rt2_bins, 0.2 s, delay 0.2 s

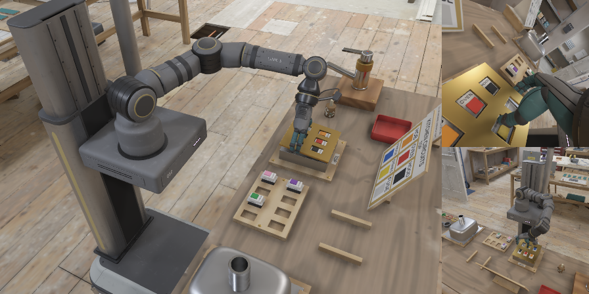R 481 197 71, -2 -1 -100, 0 -100 1, 57, tips 13 4 105, 17 73 105, 3 73 105. Base. Camera 671 -627 787, -36 66 -66, 89 45 -4

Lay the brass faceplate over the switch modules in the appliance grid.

0 128 128 128 128 128 128 69 128 121 128 128 133 128 128 132 128 128 128 128
